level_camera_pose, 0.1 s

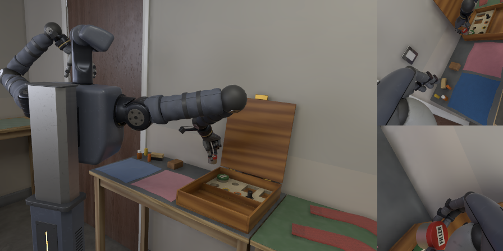R 141 432 1273, 30 95 -9, 30 0 95, 37, tips 15 20 124, 24 72 125, 6 72 125, -10 42 56, -22 41 51. L -502 81 1306, 4 100 -2, -97 3 -26, 96, tips 15 12 123, 21 -106 124, 4 -106 125, -13 -107 122, -28 -104 102. Base. Camera 564, 1 22 98, 100 -6 0
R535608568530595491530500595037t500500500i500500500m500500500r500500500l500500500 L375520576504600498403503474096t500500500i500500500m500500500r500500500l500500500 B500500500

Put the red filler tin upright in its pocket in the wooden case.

R536608563528595486545500590023t501510498i499494499m500494499l501499501
